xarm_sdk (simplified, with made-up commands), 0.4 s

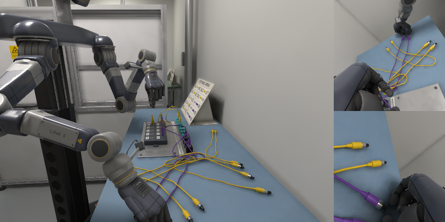R 574 -420 -1, 0 0 -100, 97 -22 0, 10, tips 17 29 106, 18 64 108, 6 43 74, -10 40 66, -21 39 59. L 441 -10 219, 0 0 -100, -57 82 0, 9, tips 15 -30 124, 15 -65 126, 7 -44 75, -10 -40 66, -21 -39 60. Base. Camera 715 -768 405, -25 93 -26, 97 26 -1
right.set_servo_cartesian([574.4, -420.3, -1.0, -179.7, 0.0, 77.1])
right.set_gripper_position(87)
right.move_thumb(17.3, 28.9, 106.2)
right.move_index(17.6, 64.4, 107.7)
right.move_middle(6.1, 43.1, 73.8)
right.move_ring(-9.9, 40.3, 66.1)
right.move_little(-21.4, 39.2, 59.4)
left.set_servo_cartesian([440.6, -10.4, 219.3, 180.0, 0.2, -145.1])
left.set_gripper_position(83)
left.move_thumb(14.6, -29.8, 123.8)
left.move_index(15.0, -64.5, 125.5)
left.move_middle(6.5, -43.7, 74.6)
left.move_ring(-9.8, -40.0, 66.1)
left.move_little(-21.1, -38.7, 59.9)
base.move(0.0, 0.0, 0.0)

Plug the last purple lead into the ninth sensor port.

right.set_servo_cartesian([576.3, -410.4, -5.4, -179.8, 0.0, 77.0])
right.set_gripper_position(86)
right.move_thumb(17.3, 29.6, 105.7)
right.move_index(17.4, 64.3, 107.7)
right.move_middle(5.8, 43.3, 73.7)
right.move_ring(-9.9, 40.4, 66.2)
right.move_little(-20.7, 39.4, 59.2)
left.set_servo_cartesian([440.4, -10.6, 219.5, 180.0, 0.2, -145.1])
left.set_gripper_position(79)
left.move_thumb(14.6, -29.4, 123.8)
left.move_index(14.8, -64.5, 125.2)
left.move_middle(6.5, -43.0, 74.1)
left.move_ring(-9.9, -40.6, 65.5)
left.move_little(-20.8, -38.6, 60.0)
base.move(0.1, -0.1, 0.0)
